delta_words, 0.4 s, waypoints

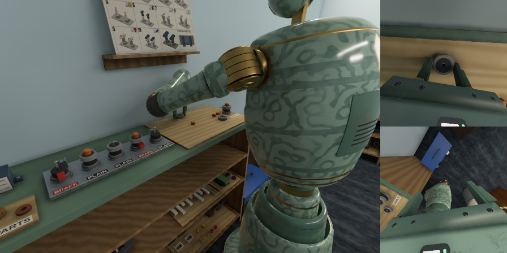R 532 193 1095, 0 100 0, 99 0 11, 110. L -68 344 954, -10 99 13, 84 2 54, 49. Base. Camera 371, -1 40 92, 100 2 0

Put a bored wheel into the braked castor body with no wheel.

R right 0 L left 20 up 37 near 37 tipaway 0 close 10 B500500500
